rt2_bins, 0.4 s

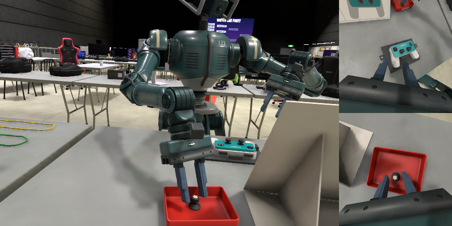R 685 -166 35, 39 16 -91, 35 -94 -1, 35. L 422 150 157, 26 -53 -80, -72 -66 20, 40. Base. Camera 1092 -288 330, -95 14 -27, 13 99 5

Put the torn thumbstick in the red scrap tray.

0 106 126 181 125 132 128 139 128 128 128 128 128 128 162 128 128 128
